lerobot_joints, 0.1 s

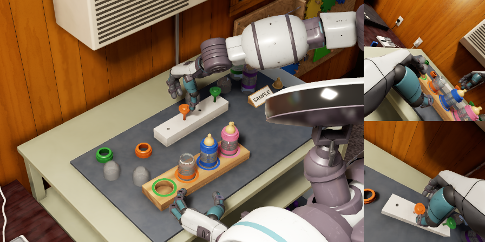R joints 132 53 -114 102 58 -54 68, 824 -270 134, 0 1 -100, 100 -8 0, 61, tips 21 17 153, 30 98 154, 5 99 154. L joints 49 34 -75 136 -50 -81 155, 517 -50 92, 70 -68 -22, -70 -72 1, 69, tips 21 -13 153, 29 -102 155, 6 -102 155. Torso joints 389. Base. Camera -217 691 1269, 56 -51 -66, -67 -74 1
{"right_j1.pos": 131.9, "right_j2.pos": 52.8, "right_j3.pos": -114.1, "right_j4.pos": 102.3, "right_j5.pos": 57.9, "right_j6.pos": -54.3, "right_j7.pos": 68.3, "right_grip.pos": 51, "right_thumb_x.pos": 20.8, "right_thumb_y.pos": 17.0, "right_thumb_z.pos": 153.2, "right_index_x.pos": 30.1, "right_index_y.pos": 97.9, "right_index_z.pos": 154.2, "right_middle_x.pos": 5.4, "right_middle_y.pos": 98.6, "right_middle_z.pos": 154.3, "left_j1.pos": 48.7, "left_j2.pos": 34.2, "left_j3.pos": -75.4, "left_j4.pos": 136.1, "left_j5.pos": -49.7, "left_j6.pos": -81.1, "left_j7.pos": 155.0, "left_grip.pos": 58, "left_thumb_x.pos": 21.5, "left_thumb_y.pos": -12.9, "left_thumb_z.pos": 152.7, "left_index_x.pos": 29.4, "left_index_y.pos": -101.8, "left_index_z.pos": 154.9, "left_middle_x.pos": 5.7, "left_middle_y.pos": -102.3, "left_middle_z.pos": 154.8, "t1.pos": 389.2, "forward.pos": 0.0, "left.pos": 0.0, "turn_left.pos": 0.0}

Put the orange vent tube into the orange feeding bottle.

{"right_j1.pos": 131.4, "right_j2.pos": 52.7, "right_j3.pos": -114.2, "right_j4.pos": 102.2, "right_j5.pos": 57.4, "right_j6.pos": -54.0, "right_j7.pos": 68.6, "right_grip.pos": 50, "right_thumb_x.pos": 21.3, "right_thumb_y.pos": 19.5, "right_thumb_z.pos": 153.2, "right_index_x.pos": 30.1, "right_index_y.pos": 97.2, "right_index_z.pos": 154.2, "right_middle_x.pos": 5.5, "right_middle_y.pos": 97.8, "right_middle_z.pos": 154.2, "left_j1.pos": 48.7, "left_j2.pos": 34.2, "left_j3.pos": -75.4, "left_j4.pos": 136.1, "left_j5.pos": -49.6, "left_j6.pos": -81.1, "left_j7.pos": 155.0, "left_grip.pos": 58, "left_thumb_x.pos": 21.5, "left_thumb_y.pos": -12.8, "left_thumb_z.pos": 152.7, "left_index_x.pos": 29.4, "left_index_y.pos": -102.0, "left_index_z.pos": 154.9, "left_middle_x.pos": 5.8, "left_middle_y.pos": -103.0, "left_middle_z.pos": 155.0, "t1.pos": 389.2, "forward.pos": 0.0, "left.pos": 0.1, "turn_left.pos": 0.0}
